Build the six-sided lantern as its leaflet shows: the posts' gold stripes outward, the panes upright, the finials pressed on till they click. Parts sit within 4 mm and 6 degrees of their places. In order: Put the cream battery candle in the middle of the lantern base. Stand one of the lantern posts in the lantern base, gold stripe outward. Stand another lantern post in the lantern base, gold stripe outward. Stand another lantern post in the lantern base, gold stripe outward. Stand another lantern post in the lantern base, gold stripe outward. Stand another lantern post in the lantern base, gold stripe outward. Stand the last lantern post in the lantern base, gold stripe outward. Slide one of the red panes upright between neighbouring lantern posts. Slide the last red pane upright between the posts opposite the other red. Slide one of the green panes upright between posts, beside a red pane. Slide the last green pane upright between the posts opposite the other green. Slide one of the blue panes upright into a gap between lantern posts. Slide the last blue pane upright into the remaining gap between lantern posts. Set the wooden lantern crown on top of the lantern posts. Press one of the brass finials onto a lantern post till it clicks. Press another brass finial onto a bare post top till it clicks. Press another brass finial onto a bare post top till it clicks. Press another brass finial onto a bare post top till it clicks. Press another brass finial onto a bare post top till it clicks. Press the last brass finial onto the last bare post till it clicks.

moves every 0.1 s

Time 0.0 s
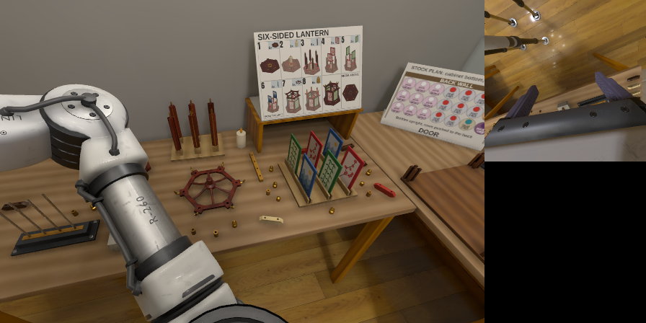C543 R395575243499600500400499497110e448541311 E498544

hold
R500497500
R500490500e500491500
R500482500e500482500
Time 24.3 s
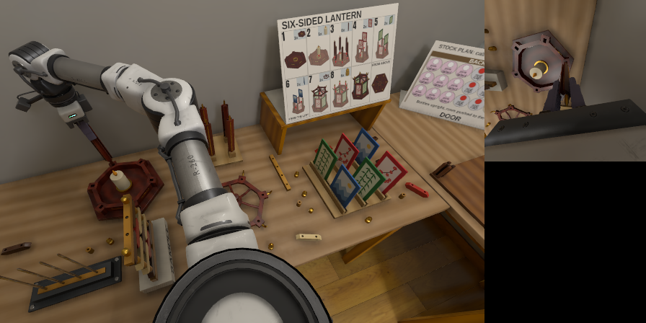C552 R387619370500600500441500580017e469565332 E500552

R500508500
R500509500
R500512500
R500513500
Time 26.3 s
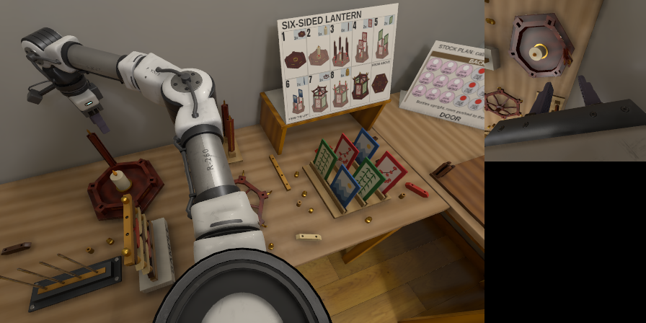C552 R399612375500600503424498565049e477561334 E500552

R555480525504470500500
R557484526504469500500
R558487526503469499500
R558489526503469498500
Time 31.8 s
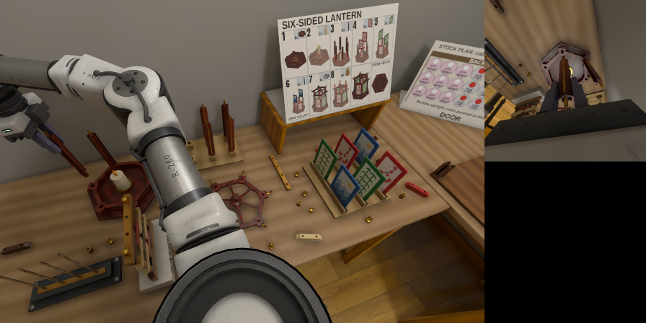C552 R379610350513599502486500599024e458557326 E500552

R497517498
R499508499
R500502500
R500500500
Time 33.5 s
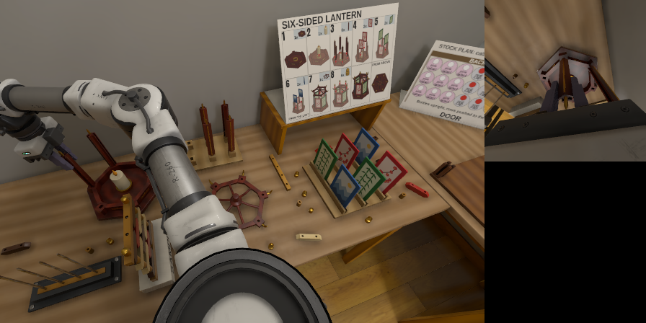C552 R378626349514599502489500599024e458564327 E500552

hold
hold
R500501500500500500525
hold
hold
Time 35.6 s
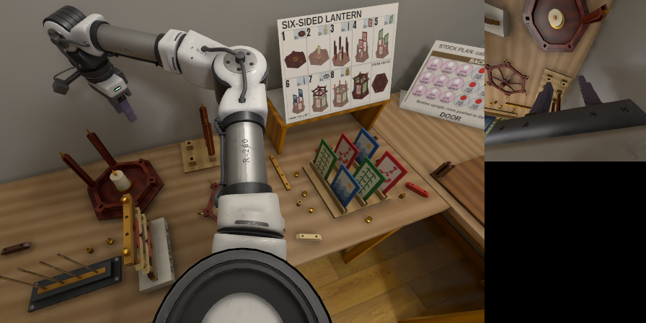C552 R423602375505600508418499558049e502552335 E500552

R555497534501469500500
R555497534501469500500
R555498533502470500500
R554500532502471499500
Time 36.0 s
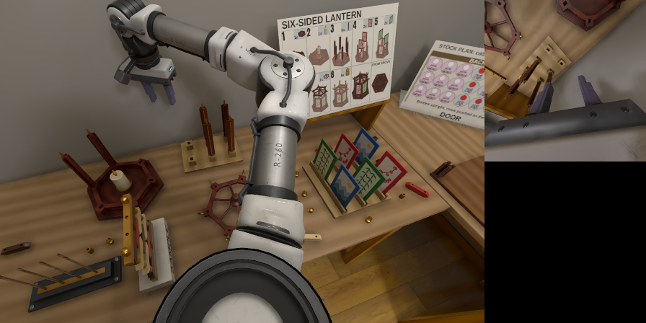C552 R446601389501599511401499517049e520554333 E500552

R552503531502472499500
R544508528502475499500
R535514522502480499500
R523517514501487499500
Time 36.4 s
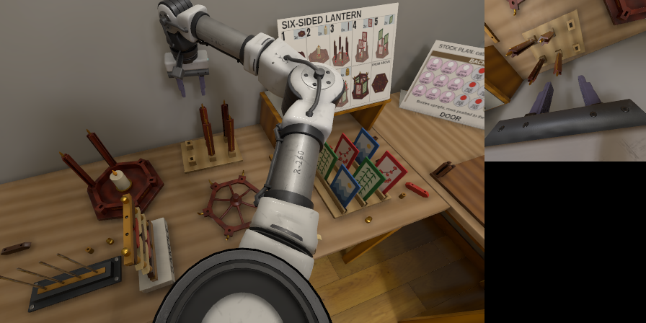C552 R465604401497599513402500481049e531558331 E500552

R511517506501493500500e509514499
R504512502
hold
R500501500
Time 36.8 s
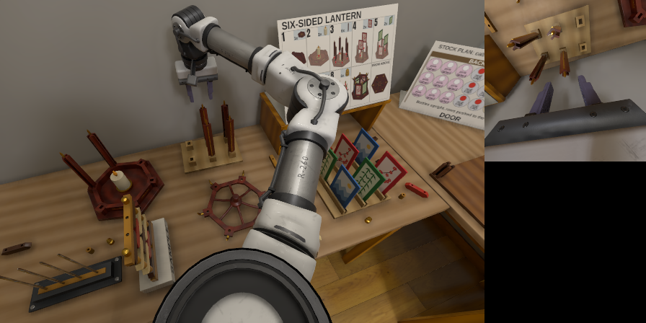C552 R468609402496599514403500475049e533562331 E500552

R499500500
hold
R499505500
R500512500
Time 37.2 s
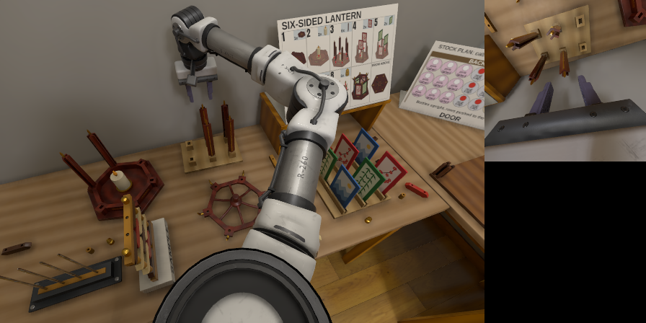C552 R468610402497599514403500475049e533562331 E500552

R500521500
R500527500
R500530499
R500528500
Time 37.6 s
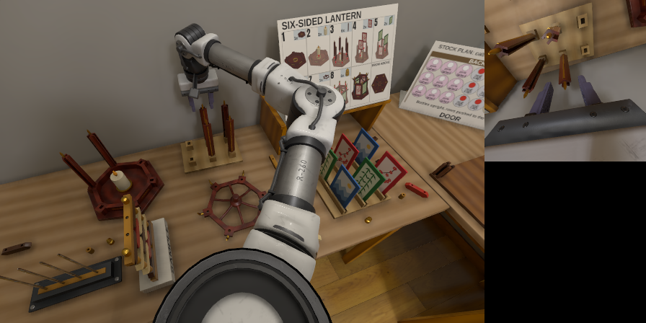C552 R468620402497599514403500475049e534567331 E500552

R500524500
R500517500
R500510500
hold
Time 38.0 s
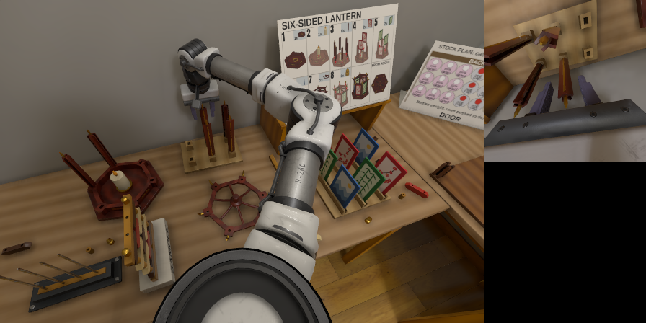C552 R468628402497599514403500475049e534571331 E500552

R500501500
hold
hold
R500500500500500500460
R500500500500500500460
R500500500500500500460
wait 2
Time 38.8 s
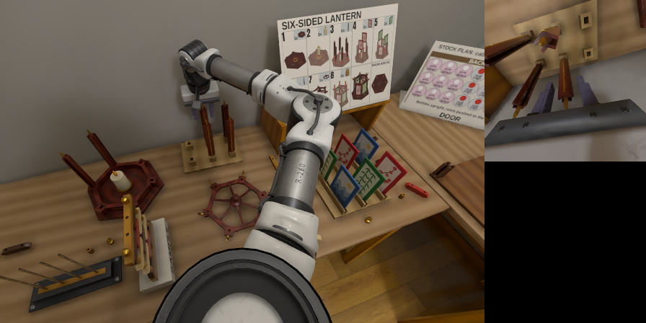C552 R468628402497599514403500475037e534571331 E500552

R500500500500500500463
hold
hold
R500494500
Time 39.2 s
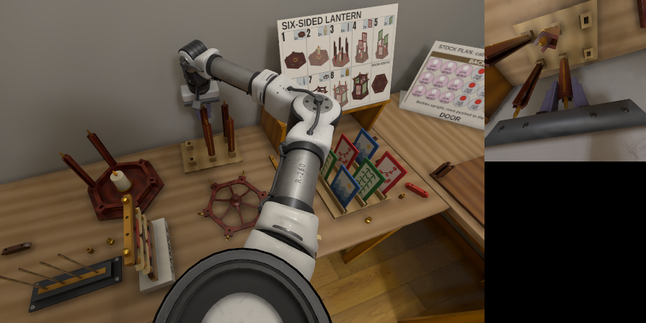C552 R468628402497599514403500475024e534571331 E500552

R500484500
R500473500
R499467500
R494462495500501500500
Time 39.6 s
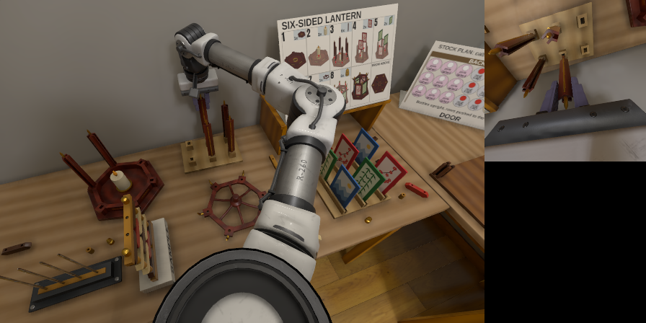C552 R468617402496599514403500476024e534566331 E500552

R485458486499504500500
R473460474499507500500
R463471464500509499500
R457483458500510499500
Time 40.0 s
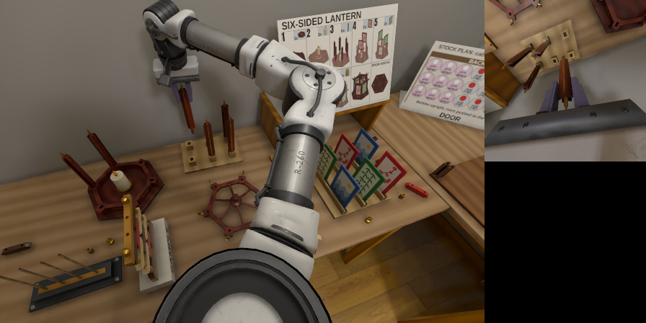C552 R455603390499599515401501486024e530557331 E500552

R454491456499511500500
R453495455499512501500
R453498455499512501500
R453498455500512500500
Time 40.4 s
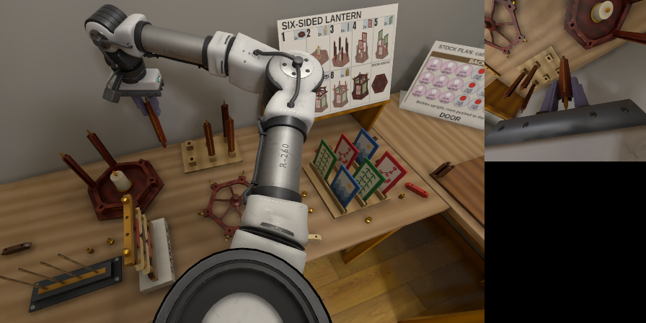C552 R435601372500599514400500503024e521553333 E500552

R453499455500512500500
R453499454500512500500
R454499455500512500500e459497503
R453499455500511500500
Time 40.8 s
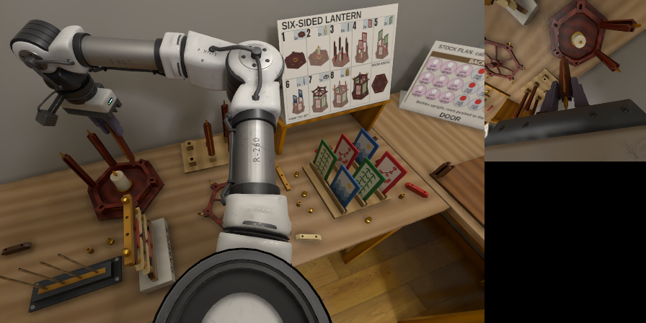C552 R415600353503599514402500521024e505550335 E500552

R453502455500511500500
R455507456500511500500
R458513459500511501500
R466521467500509501500
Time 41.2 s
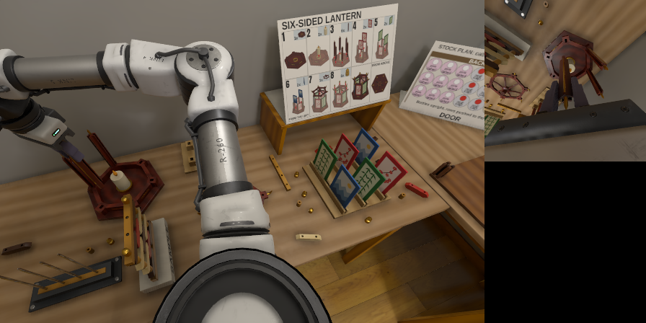C552 R397604335505599514407500536024e486550334 E500552

R477527477500506500500
R487527487500503500500
R494521495
R498514498
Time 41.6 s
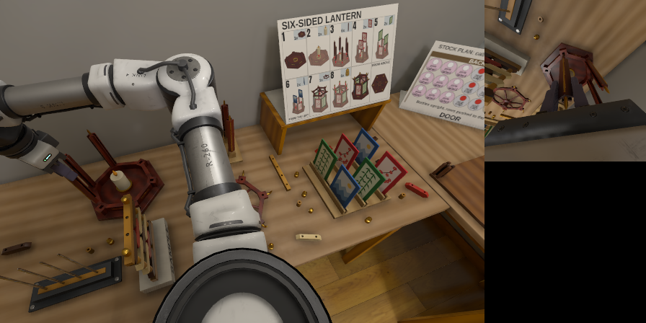C552 R392614331506599513408500540024e478554333 E500552

hold
R500501500
hold
hold
R501505501500501500500
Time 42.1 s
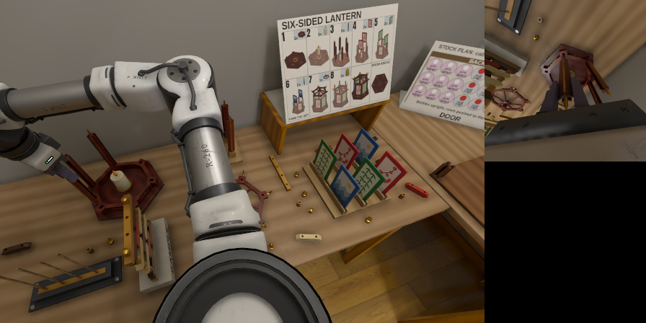C552 R392615330506599513408500540024e478555333 E500552

R501510500500502500500
R500513500
R499512500
R500510500
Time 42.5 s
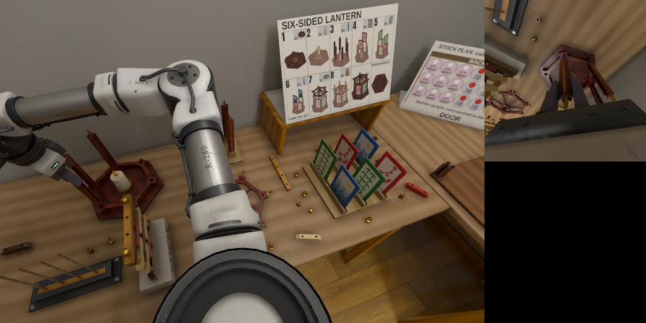C552 R392620331506599513409500541024e477557334 E500552

R500508500
R500509500
R500511500
R500513500
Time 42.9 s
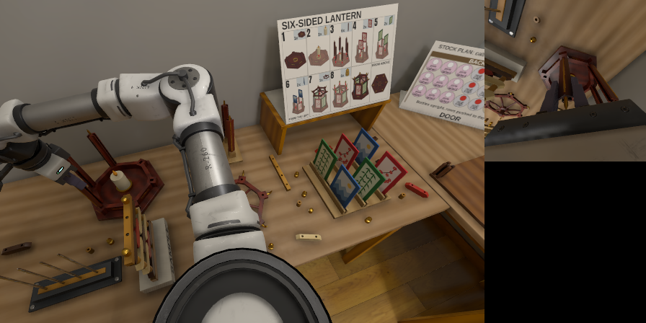C552 R392624331506599513409500541024e477559334 E500552

R500513500
R500508500
hold
hold
R500501500500500500518
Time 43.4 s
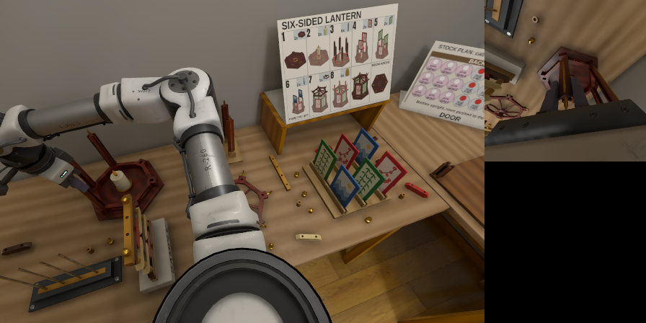C552 R392627331506599513409500541024e477561334 E500552

hold
hold
hold
hold
hold
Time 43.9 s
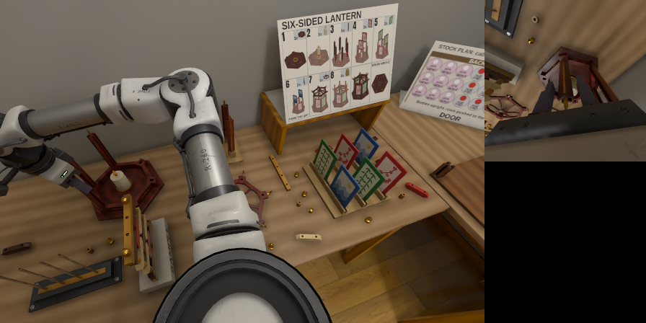C552 R392627331506599513409500541042e477561334 E500552

R500494500
R500484501
R503470503500501500500
R508457505500503501500
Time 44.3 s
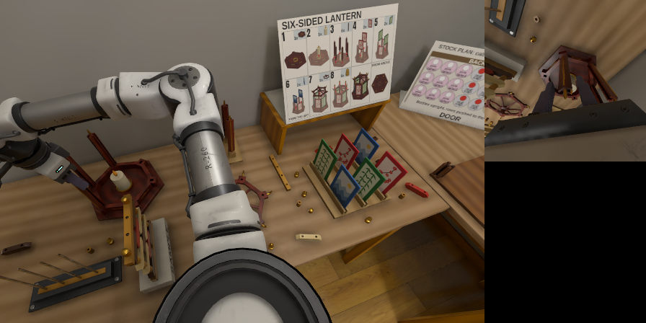C552 R392621331506599513409500542042e478558334 E500552

R519453512500506501500
R532459521499510502500
R542471528498513502500
R548482532498515502500
